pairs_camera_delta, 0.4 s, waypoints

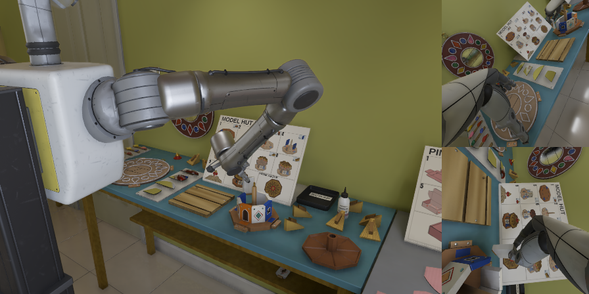R 97 118 1244, 57 74 36, -15 -33 93, 0, tips 17 42 133, 18 62 135, 7 49 68, -11 46 60. L -498 -25 1400, 3 94 33, -91 16 -39, 104, tips 9 10 133, 25 -112 135, 6 -113 135, -11 -113 131. Base. Camera 650, -3 -94 -33

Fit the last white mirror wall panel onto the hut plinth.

R: position x=+1 y=+13 z=-6 rotation rx=+0.0 ry=-0.1 rz=-0.1 thumb thumb_x=+5 thumb_y=+33 thumb_z=-17 index index_x=+6 index_y=-34 index_z=-19 middle middle_x=+0 middle_y=-1 middle_z=+0 ring ring_x=+0 ring_y=-1 ring_z=+1 | L: position x=+0 y=+0 z=+0 rotation rx=+0.2 ry=+0.1 rz=-0.3 thumb thumb_x=+0 thumb_y=+0 thumb_z=+0 middle middle_x=+0 middle_y=+0 middle_z=+0 | base forward=+0 left=+0 turn_left=+0.0
